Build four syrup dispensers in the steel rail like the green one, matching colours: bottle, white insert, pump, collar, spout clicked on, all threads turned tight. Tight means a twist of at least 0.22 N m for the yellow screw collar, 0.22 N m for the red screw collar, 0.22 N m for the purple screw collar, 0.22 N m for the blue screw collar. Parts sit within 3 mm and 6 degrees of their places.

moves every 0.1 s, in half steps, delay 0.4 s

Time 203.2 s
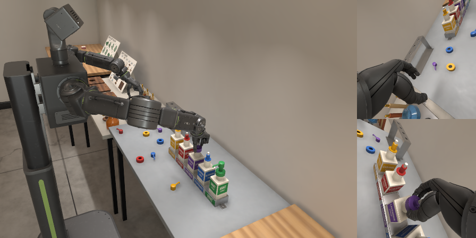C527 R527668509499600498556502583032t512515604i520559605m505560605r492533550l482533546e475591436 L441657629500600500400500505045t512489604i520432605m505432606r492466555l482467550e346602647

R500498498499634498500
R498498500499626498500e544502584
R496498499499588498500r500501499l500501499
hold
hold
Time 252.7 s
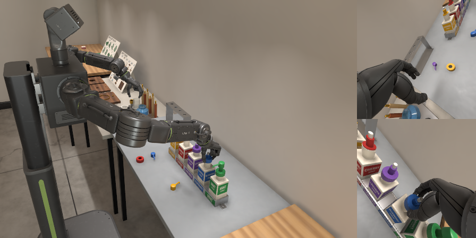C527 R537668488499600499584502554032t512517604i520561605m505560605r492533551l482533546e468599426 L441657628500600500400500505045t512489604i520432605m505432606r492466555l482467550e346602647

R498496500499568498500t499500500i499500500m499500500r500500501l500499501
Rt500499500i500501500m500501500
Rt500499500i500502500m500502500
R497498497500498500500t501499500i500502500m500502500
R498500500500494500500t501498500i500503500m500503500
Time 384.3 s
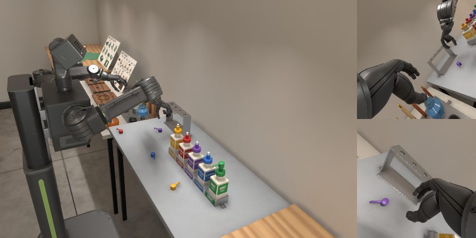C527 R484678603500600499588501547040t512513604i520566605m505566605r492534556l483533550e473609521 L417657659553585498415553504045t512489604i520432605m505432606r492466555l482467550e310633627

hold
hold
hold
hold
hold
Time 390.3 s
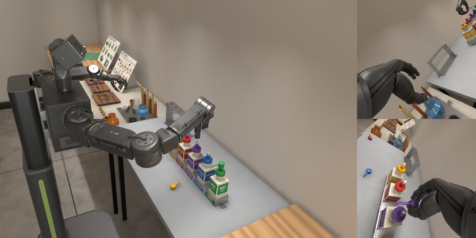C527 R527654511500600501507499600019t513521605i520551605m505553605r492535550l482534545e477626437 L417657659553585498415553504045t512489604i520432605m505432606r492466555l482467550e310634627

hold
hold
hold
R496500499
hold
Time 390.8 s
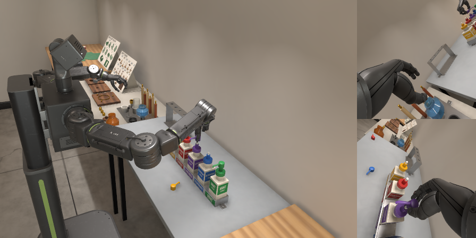C527 R527654511500600500507500600019t513521605i520552606m505553605r492535551l482534545e476626437 L417657659553585498415553504045t512489604i520432605m505432606r492466555l482467550e310634627

hold
R498498500t499505499
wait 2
R497500497500496498500
R496502493500492498500
R496506493
R497510495
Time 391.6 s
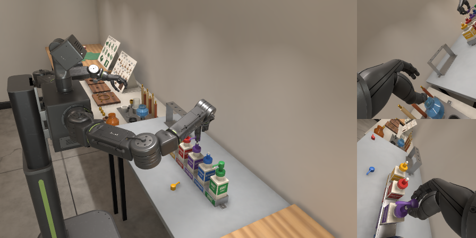C527 R527654511500600500507500600019t512521605i520552606m505553605r492535551l482534545e476626437 L417657659553585498415553504045t512489604i520432605m505432606r492466555l482467550e310634627

R499510498
R500508500
R500506502
R500506502
R500510500t502505499
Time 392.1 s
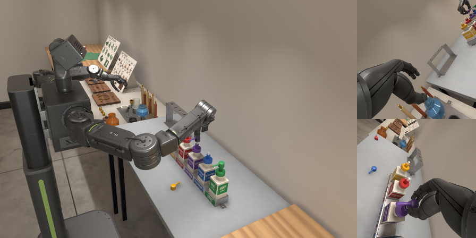C527 R527655510500600500503500600019t512521604i520552606m505553605r492535551l482534545e476627437 L417657659553585498415553504045t512489604i520432605m505432606r492466555l482467550e310634627

R500514500t501504499i500497499
Rt500501500i500499500m500499500
R498506500500502500500t499500500i500501500m500501500
Rt500499500i500502500m500502500
R499500498500500500500t500498500i500502500m500503500
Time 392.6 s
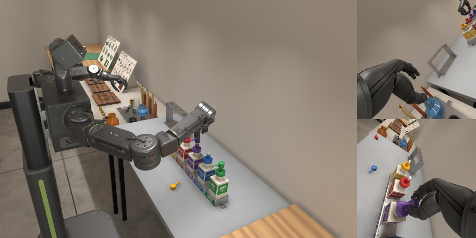C527 R527657511500600500503500600019t512521605i520551606m505553605r492535551l482534545e476627437 L417657659553585498415553504045t512489604i520432605m505432606r492466555l482467550e310634627

Rt500498500i500503500m500503500
R499496498t500495500i500507500m500507500r500500501l500500501
R498486500i500509500m500507500r500499502
R498474500t501498500r500499503
R497468505r500499503l500500501
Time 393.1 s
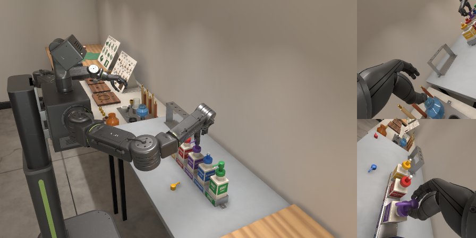C527 R527659511500600500504500600024t512518605i520553606m505555605r492535551l482534545e476627437 L417657659553585498415553504045t512489604i520432605m505432606r492466555l482467550e310634627

R497470512t500501500l500500501
R496480524t500501500r500500502l500500501
R497490528l500500501
R499496522l501499503
R499498512
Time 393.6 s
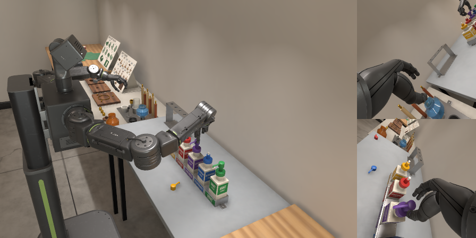C527 R527655511500600500503500600035t513515605i520563606m505563605r492534554l482534547e477626438 L417657659553585498415553504045t512489604i520432605m505432606r492466555l482467550e310634627

Rl500500501
Rl500499501
hold
R495500495
R488500483
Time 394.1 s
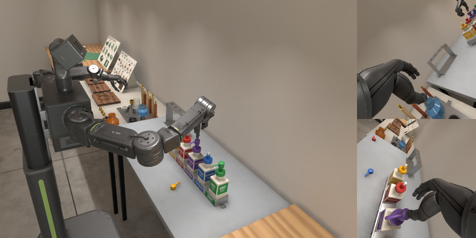C527 R527653516500600500504500600034t513516605i520563606m505563605r492534555l482534550e478626441 L417657659553585498415553504045t512489604i520432605m505432606r492466555l482467550e310634627

R477500468
R469502456
R469508456e473498459
R479520468
R490530483
R494526499
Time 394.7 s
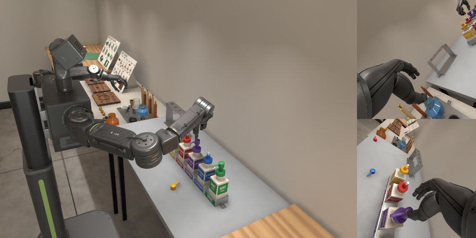C527 R524653512501600500504500600034t513516605i520563606m505563605r492534555l482532551e476626436 L417657659553585497415553504045t512489604i520432605m505432606r492466555l482467550e310634627

R495514505
R494502509
R494498509
R494498507
R497496503
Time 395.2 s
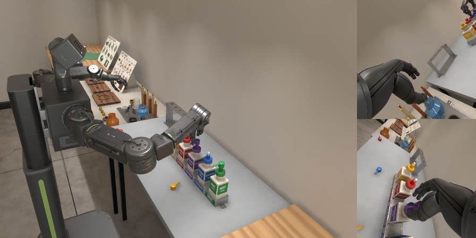C527 R521658508500600500503500600034t513516605i520563606m505563605r492534555l482532551e473627432 L417657659553585498415553504045t512489604i520432605m505432606r492466555l482467550e310633627

R499484498
R503472497
R513472507
R524482522
R531490534
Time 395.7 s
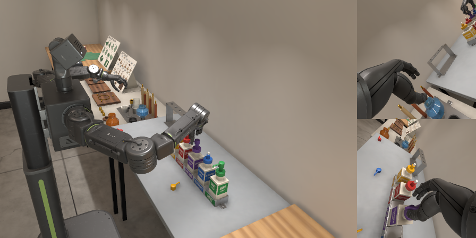C527 R521657510500600500503500600034t513516605i520563606m505563605r492534555l482532551e473627433 L417657659553585498415553504045t512489604i520432605m505432606r492466555l482467550e310633627

R530494536
R519496523
R508498510
hold
hold
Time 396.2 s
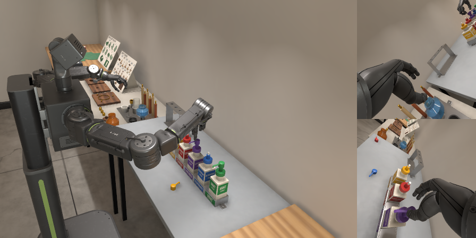C527 R526654514500600500503500600034t513516605i520563606m505563605r492534555l482532551e477626439 L417657659553585498415553504045t512489604i520432605m505432606r492466555l482467550e310633627

hold
R500500498
R500502498
R500506498
R499510498
R499514498
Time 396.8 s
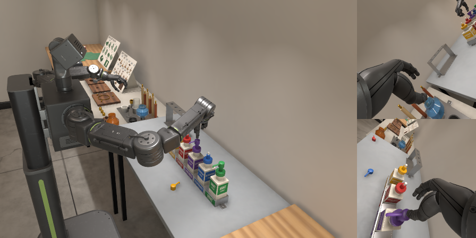C527 R527653516500600500503500600034t513516605i520563606m505563605r492534555l482532551e478626441 L417657659553585498415553504045t512489604i520432605m505432606r492466555l482467550e310633627

R499516498
R499522498
R500528498
R503528497
Rt501502500
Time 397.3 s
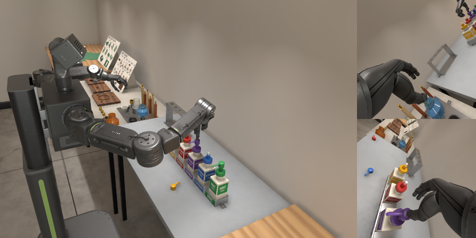C527 R527655516500600500503500600034t512516604i520563606m505563605r492534555l482532551e478626440 L417657659553585498415553504045t512489604i520432605m505432606r492466555l482467550e310633627

R505526497
hold
Rt502502501
hold
R504526501t502503502
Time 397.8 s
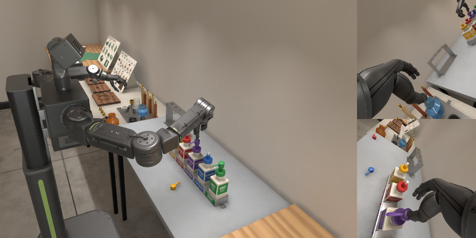C527 R527655516501600499504501600035t512515604i520563606m505563605r492534555l482532551e478627441 L416657659553585497415553504045t512489604i520432605m505432606r492466555l482467550e310633627

R506528501
R505528503
R507530504
hold
R506528499t501506500
R503520497t501507499
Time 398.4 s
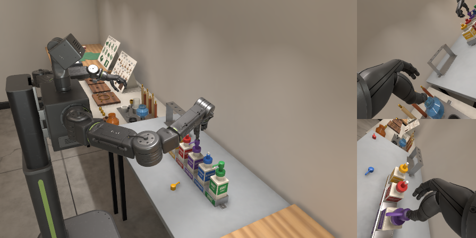C527 R527655516501600498504501600036t512514605i520563606m505563605r492534555l482532551e479627441 L416657659553585498416553504045t512489604i520432605m505432606r492466555l482467550e310633627

R499510494504500501500t501508499
R499498496e492494490
R497490493t500507499
R497488479
R497490462t499501500
